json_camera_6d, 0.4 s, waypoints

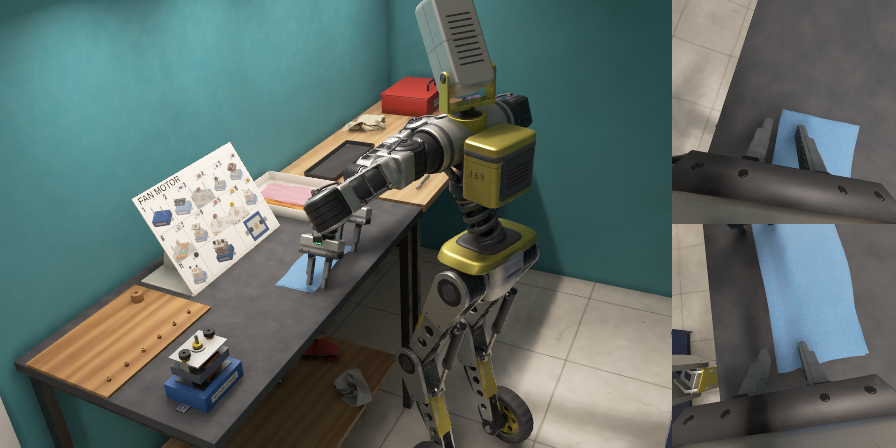R 29 65 1890, -14 98 11, -91 -17 38, 39. L -50 154 1735, -14 98 11, -91 -17 38, 32. Base. Camera 970, -7 -88 -47
{"right": {"position": [0.029, 0.065, 1.890], "rotation": [-0.392, 0.049, -0.919, -0.909, -0.174, 0.378], "gripper": 0.039}, "left": {"position": [-0.050, 0.154, 1.735], "rotation": [-0.392, 0.046, -0.919, -0.909, -0.175, 0.379], "gripper": 0.032}, "base": [0.000, 0.000, 0.000]}

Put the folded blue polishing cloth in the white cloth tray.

{"right": {"position": [0.025, 0.065, 1.893], "rotation": [-0.391, 0.048, -0.919, -0.909, -0.174, 0.378], "gripper": 0.045}, "left": {"position": [-0.053, 0.155, 1.737], "rotation": [-0.392, 0.046, -0.919, -0.909, -0.175, 0.379], "gripper": 0.038}, "base": [0.000, 0.000, 0.000]}
